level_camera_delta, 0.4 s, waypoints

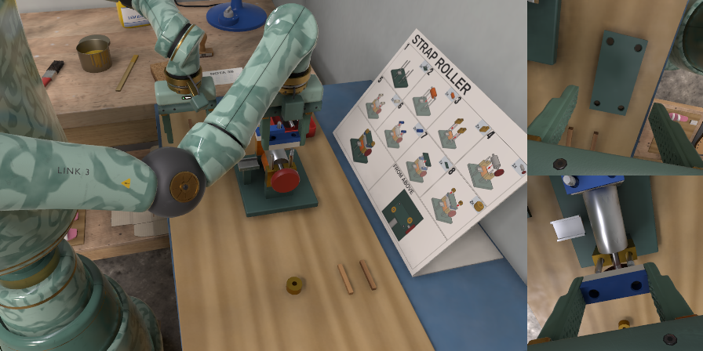R 53 517 617, 0 100 0, 97 0 23, 57. L -134 584 710, 0 100 0, -97 0 -22, 72. Base. Camera 686, 2 70 71, 100 -3 0

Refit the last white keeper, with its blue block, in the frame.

R500502500500501500488 L500507500500500500500 B500500500
